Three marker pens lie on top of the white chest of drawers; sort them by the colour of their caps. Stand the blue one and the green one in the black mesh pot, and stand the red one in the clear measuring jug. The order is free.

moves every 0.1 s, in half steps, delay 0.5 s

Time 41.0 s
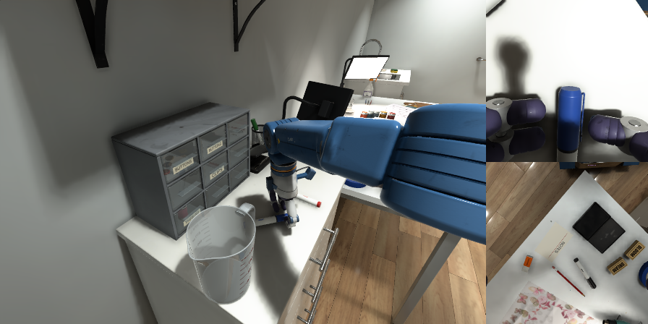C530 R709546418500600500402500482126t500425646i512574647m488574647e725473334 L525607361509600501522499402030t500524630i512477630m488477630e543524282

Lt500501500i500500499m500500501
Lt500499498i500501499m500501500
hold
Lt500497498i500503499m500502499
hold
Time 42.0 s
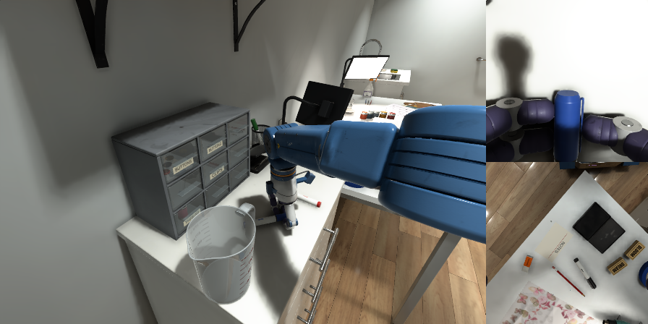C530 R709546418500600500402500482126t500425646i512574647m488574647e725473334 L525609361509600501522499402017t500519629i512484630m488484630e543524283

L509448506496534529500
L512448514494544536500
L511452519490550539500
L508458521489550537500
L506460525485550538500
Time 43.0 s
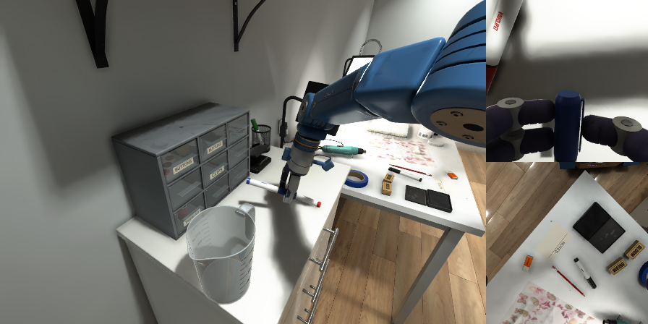C530 R709546418500600500402500482126t500425646i512574647m488574647e725473334 L526592371470595499474491404017t500519629i512484630m488485630e555501295

L501468536470548533500
L499468537467548533500
L499468540465548534500
L500466542464548535500
L499468540462546534500
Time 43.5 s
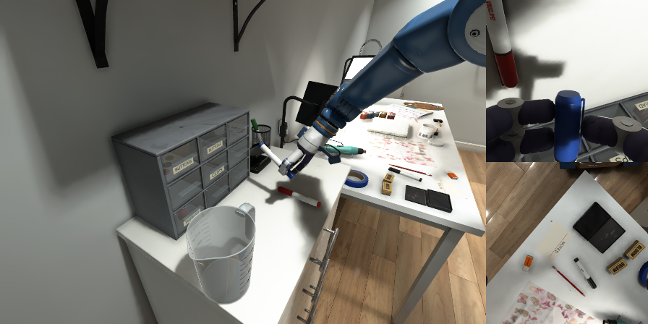C530 R709546418500600500402500482126t500425646i512574647m488574647e725473334 L527582382440580501441457432017t500519629i512484630m488485630e572490310

L496470539461544535500
L495472542458544534500
L495472542458542534500
L494470543459540536500
L493470546458540537500
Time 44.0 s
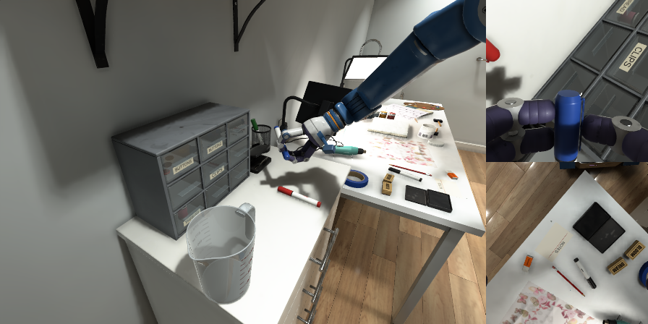C530 R709546418500600500402500482126t500425646i512574647m488574647e725473334 L527574395420559511440422482017t500518630i512484630m488485631e584488322

L493472546456538535500
L493472546455538537500
L492472547458538537500i500502500m500503498
L490472549456538538500
L488474550456534538500
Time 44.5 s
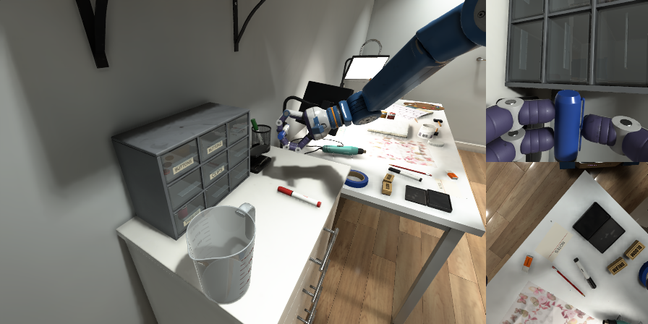C530 R709546418500600500402500482126t500425646i512574647m488574647e725473334 L526566408411540525468410531017t500518630i512484630m488485631e588490328

L488472552457534540500
L489474554458534541500
L487474555458532541500
L484474558458532541500
L482472561459532543500
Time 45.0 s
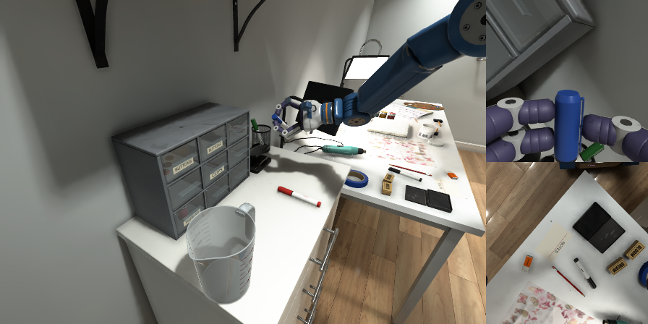C530 R709546418500600500402500482126t500425646i512574647m488574647e725473334 L523558425414522545521433572017t500518630i512484631m488485630e587494332

L482474564463530541500
L482478564470524533500
L480482563482514520500
L484486558493504507500
L491494543
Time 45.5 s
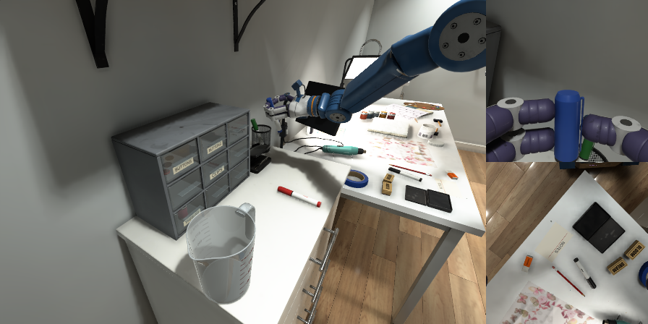C530 R709546418500600500402500482126t500425646i512574647m488574647e725473334 L520551443424512564561481577017t500518630i512484631m488485630e584500335

L498502526
L500506507
L501510492
hold
hold
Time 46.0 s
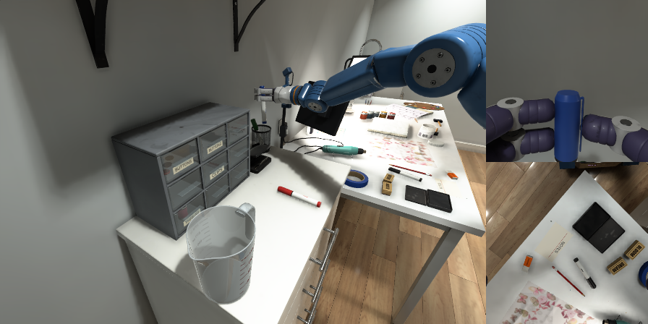C530 R709546418500600500402500482126t500425646i512574647m488574647e725473334 L515547460431510572572510568017t500518630i512484631m488485630e584510343

L506500477
hold
L504502478
L502512479
L501526477
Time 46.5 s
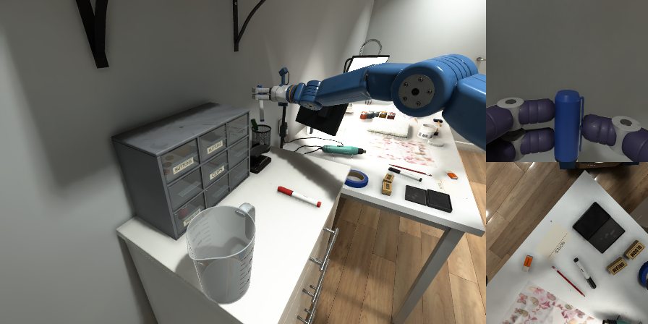C530 R709546418500600500402500482126t500425646i512574647m488574647e725473334 L514548467431510572573509568017t500518630i512484631m488485630e586520348

L501548477
L501568477
L500580476
L499580474
L500572473
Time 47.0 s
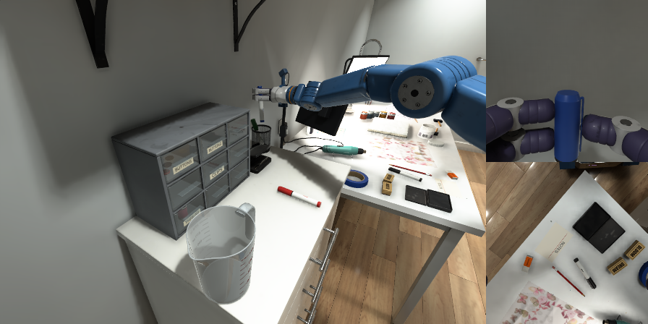C530 R709546418500600500402500482126t500425646i512574647m488574647e725473334 L514551467431510572573509568017t500518630i512484631m488485630e586521349

L502560472
L503538473
L503522473
L504508475
L504504475
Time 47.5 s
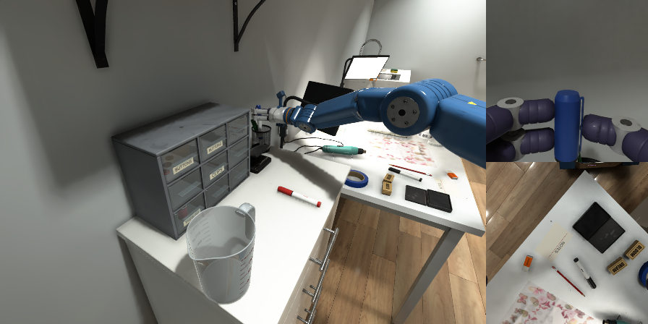C530 R709546418500600500402500482126t500425646i512574647m488574647e725473334 L513571467431510572573509568017t500518630i512484631m488485630e585533352

hold
hold
hold
Lt500499499i500501499m500501499
Lt500500499i500501500m500501500
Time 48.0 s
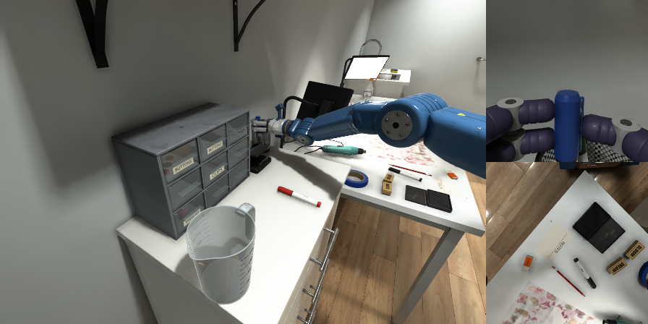C530 R709546418500600500402500482126t500425646i512574647m488574647e725473334 L513578466431510572573509568017t500518630i512484631m488485630e585537353

Lt500502500i500498500m500498500
Lt500504500i500495500m500496500
Lt500505501i500495500m500495500
Lt500503500i500495500
Lt500501500m500497500
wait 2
